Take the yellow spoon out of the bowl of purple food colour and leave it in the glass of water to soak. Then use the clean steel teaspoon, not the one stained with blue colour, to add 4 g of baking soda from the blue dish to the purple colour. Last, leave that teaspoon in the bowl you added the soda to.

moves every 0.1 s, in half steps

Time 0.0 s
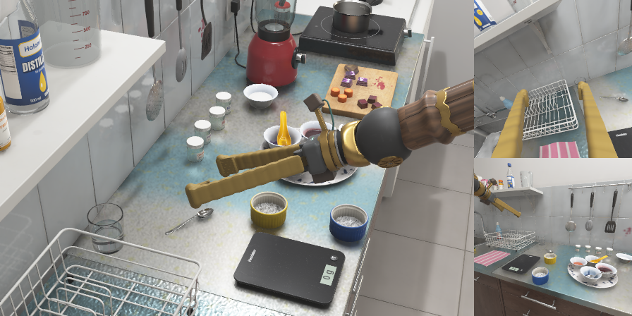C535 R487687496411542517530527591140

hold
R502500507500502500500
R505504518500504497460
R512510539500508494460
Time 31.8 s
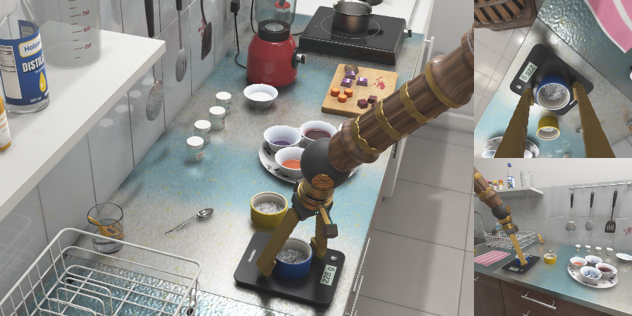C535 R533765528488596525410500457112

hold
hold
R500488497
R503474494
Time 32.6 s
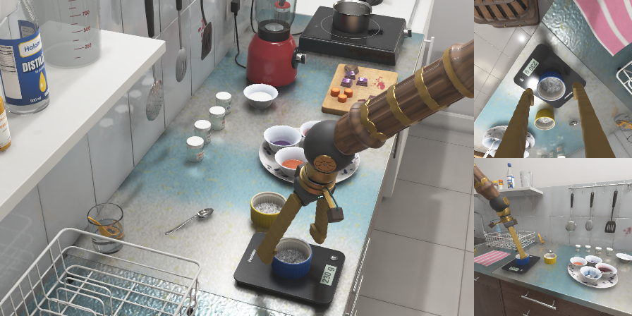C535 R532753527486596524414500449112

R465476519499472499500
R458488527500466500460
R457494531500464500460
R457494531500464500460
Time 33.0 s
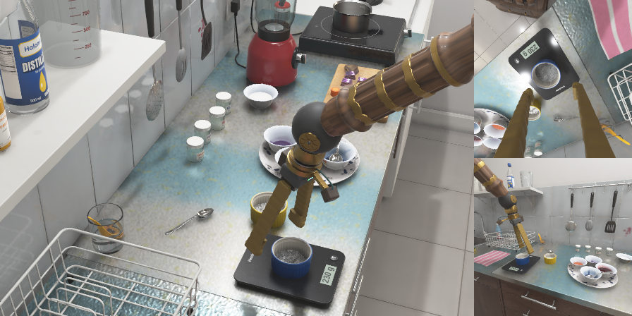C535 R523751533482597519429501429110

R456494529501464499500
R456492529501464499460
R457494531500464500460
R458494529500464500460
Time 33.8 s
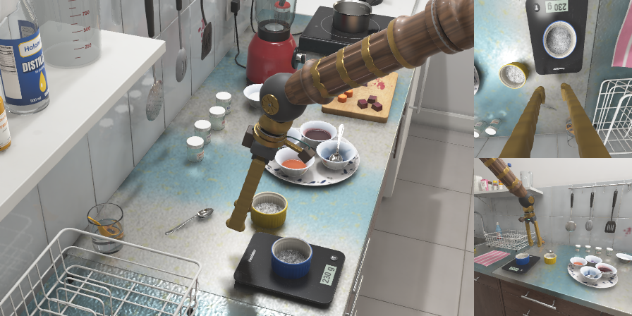C535 R503748546476597507477501403042

R458508529500464500500
R458510529500464500500
R458512529500464500500
R458512529500464500500
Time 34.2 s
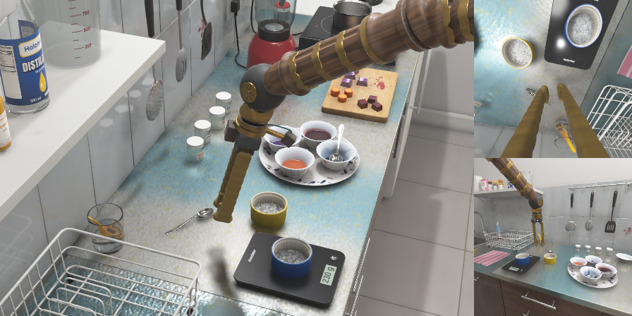C535 R494751552477597500505501400024

R457514528500464500500
R457512528500464500500
R460512528501464501500
R460514528501464501500
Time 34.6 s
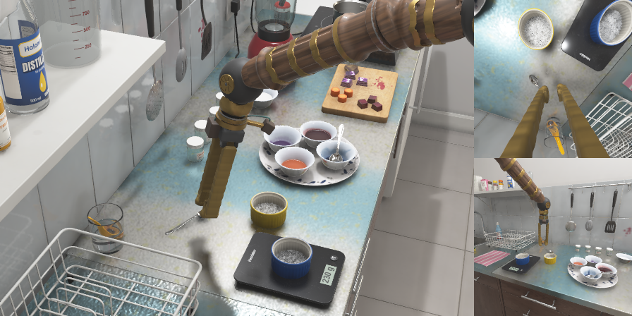C535 R485754558478597493532501405024

R458514529500464500500
R458512529500464500500
R464510526500468500500
R469510521500474500500
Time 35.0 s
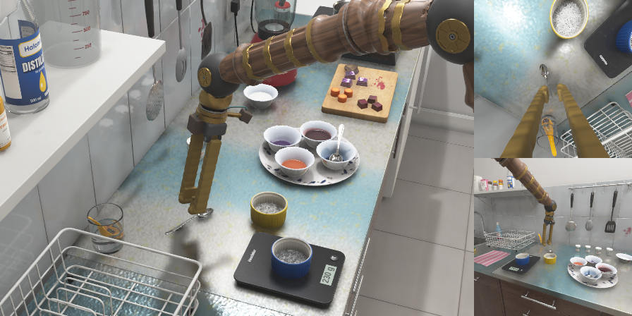C535 R476756564481597488555500416024

R478506515500480500500
R486504509500488500500
R493500504
hold
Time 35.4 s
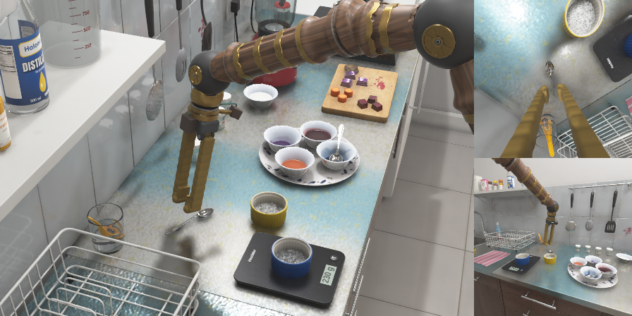C535 R474757566483597486561500421024

R500500500501500501500
hold
hold
R500512500
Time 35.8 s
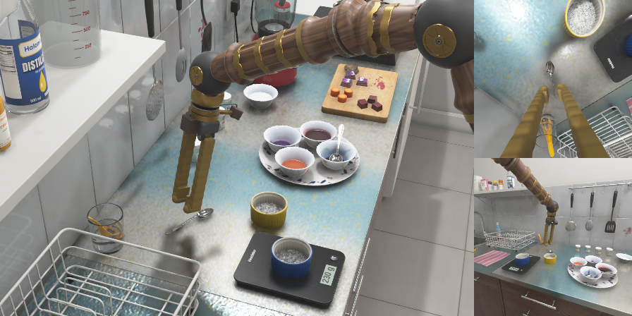C535 R474757566482597487561500421024

R500528500
R501544501
R501550501
R501544501
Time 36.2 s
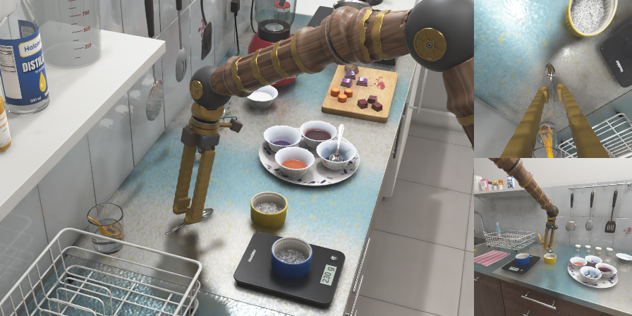C535 R474767566482597486561500421024

R500532500
R500520500
R500512500
hold
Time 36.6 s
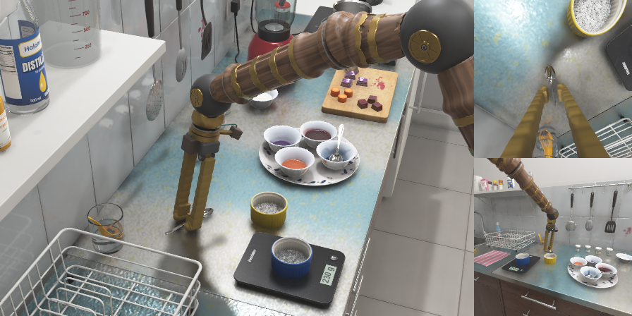C535 R474771566482597486561500421024

R500504500
hold
hold
R500504500500500500490
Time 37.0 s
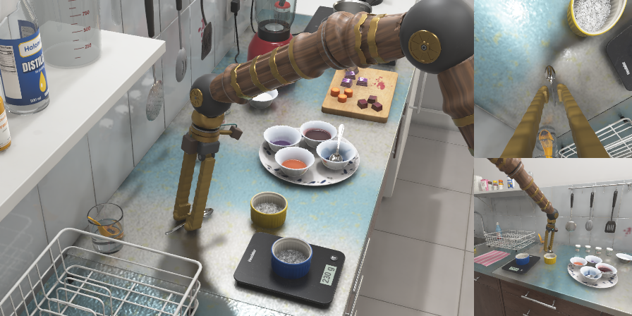C535 R474771566482598487561500421024

R500504500500500500490
R500504500499500501490
hold
R500504500500500500500
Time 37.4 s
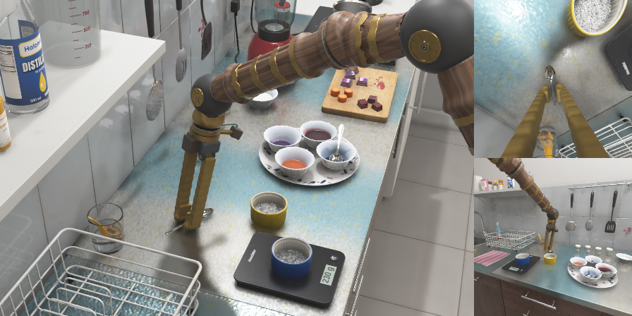C535 R474771567482597486561500421015

R500504500500500500482
R500504500500500500500
hold
hold
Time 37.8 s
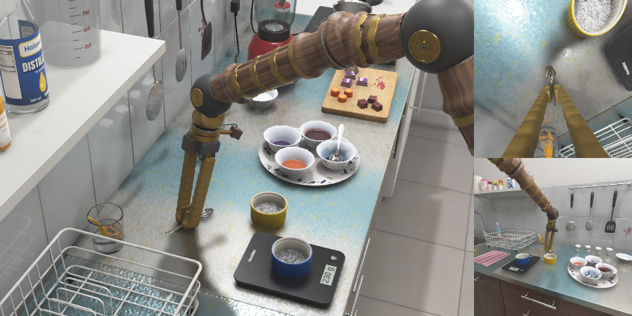C535 R474771567482597486561500421005

hold
hold
hold
R499498499
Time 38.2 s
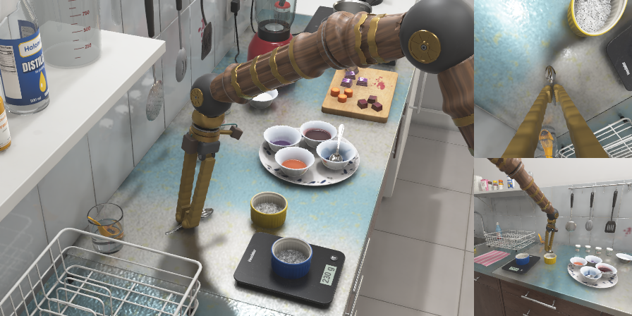C535 R474771567482597486562500421004

R500492497
R504476496499500501500
R512458490496500504500
R525444477493502510500
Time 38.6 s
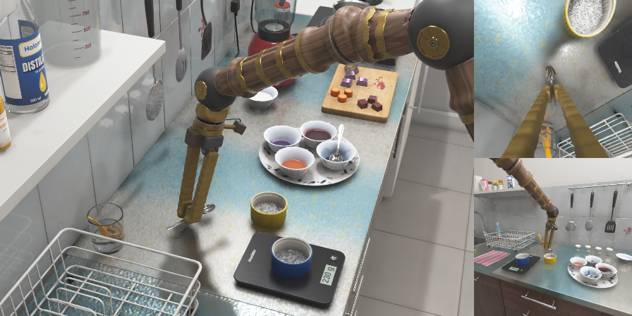C535 R476765565480597484561500421004

R539434462488504516500
R551434452485506519500
R559440446484506520500
R565450437485504519500
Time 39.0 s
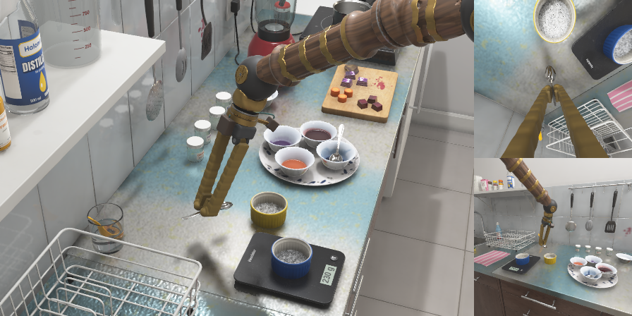C535 R487752554465591477557501418004

R570460434486504515500
R573466432488504513500
R575470430488504513500
R576476429488504516500
